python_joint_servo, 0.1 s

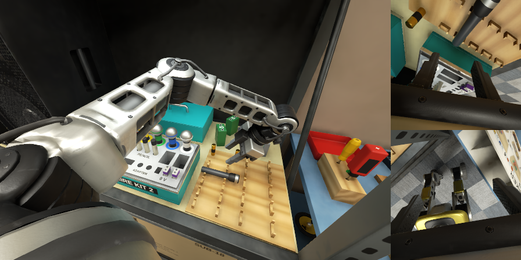R joints 117 48 -80 128 -57 101 -95, 281 -153 1166, 0 0 -100, 0 -100 0, 110. L joints 97 26 -113 84 -91 103 6, 464 233 969, -16 53 -83, -78 -58 -23, 51. Torso joints 454. Base. Head 43 35. Camera 104 60 1343, 59 56 -58, 68 -73 0
right.servo_j([2.045, 0.838, -1.401, 2.233, -0.992, 1.767, -1.661])
right.gripper.move(0.110)
left.servo_j([1.696, 0.454, -1.973, 1.467, -1.595, 1.798, 0.110])
left.gripper.move(0.051)
torso.move(0.454)
base.move(0.000, 0.000, 0.000)
head.move(0.755, 0.619)

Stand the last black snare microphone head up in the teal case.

right.servo_j([2.049, 0.837, -1.397, 2.227, -0.986, 1.771, -1.663])
left.servo_j([1.628, 0.268, -2.015, 1.223, -1.543, 1.793, -0.070])
torso.move(0.451)
